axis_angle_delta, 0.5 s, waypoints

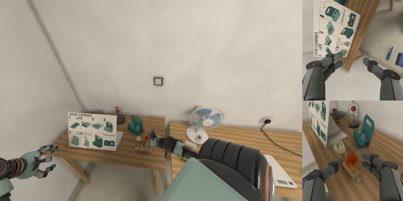R 465 -344 162, 80 4 -60, 5 -100 0, 46, tips 0 -32 145, 12 31 146, -12 31 147. L 611 124 320, 48 -33 -81, -71 40 -58, 50, tips 0 34 145, 12 -33 146, -12 -33 146. Base. Head -43 35. Camera 117 -61 829, 60 -56 -58, -68 -73 0

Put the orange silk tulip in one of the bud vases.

right position: 0.0 0.0 0.0; gripper: 2.9; thumb: 0.0 0.8 0.0; index: 0.0 -1.0 0.0; middle: 0.0 -1.0 0.0
left position: 0.0 0.1 -0.1; rotation: -0.37 0.20 0.91 0.2; gripper: 4.8; thumb: 0.0 0.0 0.0; index: 0.0 0.0 0.0; middle: 0.0 0.0 0.0
base: 0.0 0.0 0.0
